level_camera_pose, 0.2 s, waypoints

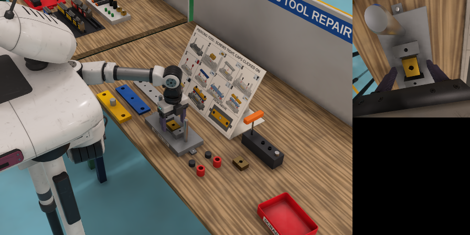R -19 1089 1202, 0 100 0, 82 0 57, 78. Base. Camera 1140, 0 66 75, 100 1 0
R495772550500600500582500557078 B500500500

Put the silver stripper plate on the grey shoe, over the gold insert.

R494765552500600500582500557078
